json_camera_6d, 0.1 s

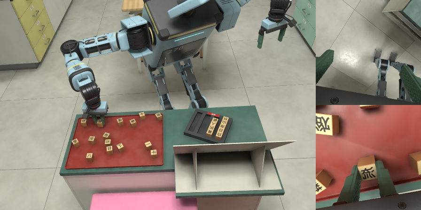R -287 83 1381, 8 70 71, -100 3 8, 25. L 540 -304 1339, 8 70 71, -91 33 -23, 110. Base. Camera 1056, -8 -70 -71
{"right": {"position": [-0.287, 0.083, 1.381], "rotation": [-0.037, 0.718, -0.695, -0.996, 0.028, 0.082], "gripper": 0.025}, "left": {"position": [0.540, -0.304, 1.339], "rotation": [0.398, 0.626, -0.670, -0.914, 0.334, -0.231], "gripper": 0.110}, "base": [0.000, 0.000, 0.000]}

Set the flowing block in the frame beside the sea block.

{"right": {"position": [-0.289, 0.066, 1.363], "rotation": [-0.037, 0.718, -0.695, -0.996, 0.027, 0.081], "gripper": 0.000}, "left": {"position": [0.541, -0.304, 1.339], "rotation": [0.398, 0.626, -0.670, -0.914, 0.335, -0.231], "gripper": 0.110}, "base": [0.000, 0.000, 0.000]}
